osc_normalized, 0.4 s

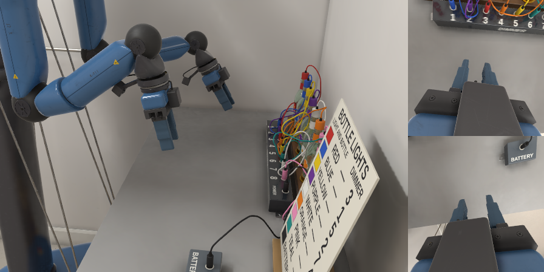R 415 -251 232, 24 0 -97, 0 -100 0, 41. L 520 232 140, 51 -6 -86, -11 -99 0, 30. Base. Camera 586 -1146 675, -9 90 -43, 99 12 3

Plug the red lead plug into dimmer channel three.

[0.000, 0.000, 0.000, 0.000, 0.000, 0.000, 0.12, -0.441, 0.080, 0.075, 0.047, 0.602, 0.126, 0.35, 0.000, 0.000, 0.000]
